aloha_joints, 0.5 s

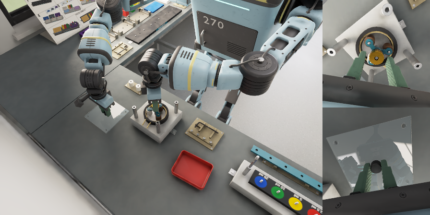R joints 106 31 -113 64 -82 66 34, 600 -272 29, 0 0 -100, -2 -100 0, 21. L joints 104 -1 -92 72 85 -87 -155, 492 -71 126, 0 0 -100, 75 66 0, 42. Torso joints 456. Base. Camera 872 272 781, -46 -38 -80, -60 80 -3
[1.817, -0.022, -1.601, 1.257, 1.475, -1.511, -2.707, 0.38, 1.856, 0.533, -1.979, 1.122, -1.433, 1.144, 0.591, 0.19, 0.456, 0.000, 0.000, 0.000]

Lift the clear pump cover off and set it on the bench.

[1.816, -0.024, -1.632, 1.249, 1.484, -1.480, -2.708, 0.38, 1.838, 0.525, -1.980, 1.106, -1.437, 1.130, 0.587, 0.00, 0.456, 0.000, 0.000, 0.000]
